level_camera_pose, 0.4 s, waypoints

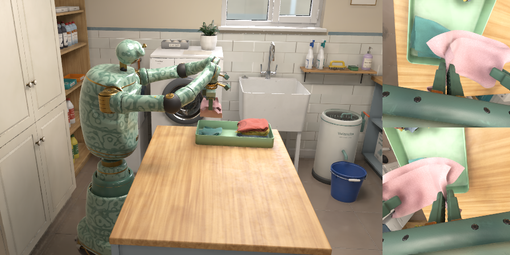R 109 571 1786, 2 97 24, -6 24 -97, 6. L 119 570 1910, -2 97 -26, -8 -26 -96, 5. Base. Camera 778, 0 36 93, 100 -1 0
R527643697502597524494524403006 L530643727498597474492474404005 B500500500

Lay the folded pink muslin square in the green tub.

R527643696502597523494523403006 L529643727498597475492475403003 B503517500
